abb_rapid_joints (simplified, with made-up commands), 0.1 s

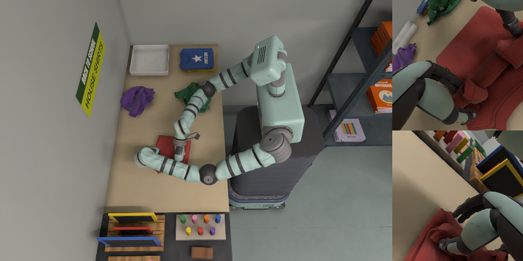R joints 73 8 -52 74 79 -70 11, 497 180 834, 2 9 -100, 25 97 9, 41, tips 13 12 105, 18 66 106, 3 66 105. L joints 69 27 -19 52 110 -117 -36, 617 155 834, 1 9 -100, 13 99 9, 41, tips 13 -12 104, 18 -65 105, 3 -66 105. Torso joints 187. Base. Camera 407 767 2129, 1 -52 -86, -100 1 -1
T_ROB_R: MoveAbsJ [72.7,7.7,-52.0,74.0,78.6,-69.9,10.9], v10, fine, tool0;
T_ROB_R: g_MoveTo 40.9;
T_ROB_R: Set_thumb [12.7,12.5,104.7];
T_ROB_R: Set_index [17.9,66.0,105.5];
T_ROB_R: Set_middle [3.2,66.1,105.4];
T_ROB_L: MoveAbsJ [69.0,26.5,-19.5,51.9,109.8,-117.4,-35.9], v10, fine, tool0;
T_ROB_L: g_MoveTo 40.6;
T_ROB_L: Set_thumb [12.8,-12.4,104.4];
T_ROB_L: Set_index [17.8,-65.4,105.1];
T_ROB_L: Set_middle [3.4,-65.8,105.0];
Set_torso [187.3];
Set_base [0.0,0.0,0.0];

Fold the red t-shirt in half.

T_ROB_R: MoveAbsJ [73.2,6.2,-51.8,71.7,78.1,-68.5,9.5], v100, fine, tool0;
T_ROB_R: Set_thumb [12.6,11.9,104.6];
T_ROB_R: Set_index [17.7,66.8,104.9];
T_ROB_R: Set_middle [3.2,65.4,104.7];
T_ROB_L: MoveAbsJ [68.7,27.3,-19.4,51.9,109.9,-117.9,-36.5], v60, fine, tool0;
T_ROB_L: g_MoveTo 40.5;
T_ROB_L: Set_thumb [12.7,-12.6,104.4];
T_ROB_L: Set_index [17.8,-65.2,105.1];
T_ROB_L: Set_middle [3.4,-66.3,104.7];
Set_base [0.1,-0.1,0.0];
